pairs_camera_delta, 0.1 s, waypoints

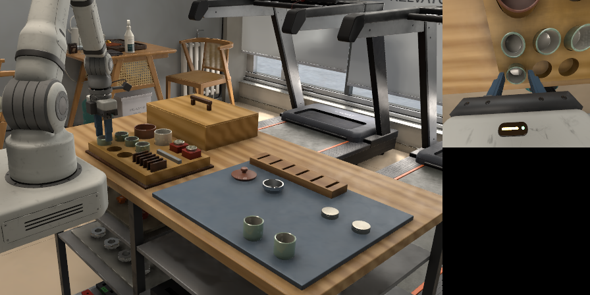R -368 -39 1470, -1 94 35, 66 27 -70, 50. Base. Camera 554, 2 -94 -35

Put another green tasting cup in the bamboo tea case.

position x=+11 y=-23 z=-20 rotation rx=+0.2 ry=+0.0 rz=+0.7 | base forward=+1 left=+0 turn_left=+0.0
